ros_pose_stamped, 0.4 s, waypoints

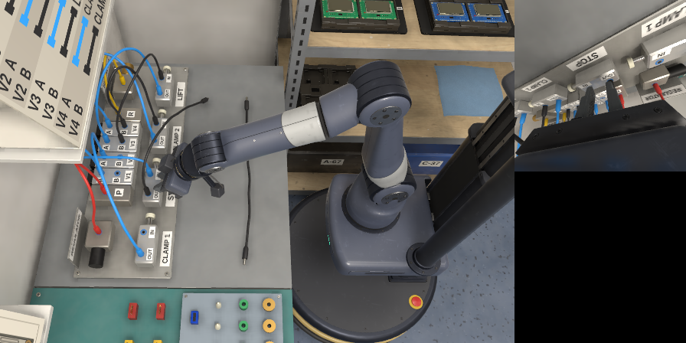R 608 34 80, 56 -12 -82, 20 98 -1, 23. Base. Camera 426 545 1073, -4 -48 -88, -100 1 4
pose: {position: {x: 0.6083, y: 0.0345, z: 0.0797}, orientation: {x: 0.095, y: 0.949, z: -0.033, w: 0.299}}
gripper: {position: 0.0232}
base: {forward: 0.0000, left: 0.0000, turn_left: 0.000}

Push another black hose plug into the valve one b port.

pose: {position: {x: 0.5633, y: -0.0477, z: 0.0892}, orientation: {x: -0.059, y: 0.985, z: 0.007, w: 0.163}}
base: {forward: 0.0002, left: 0.0000, turn_left: 0.000}
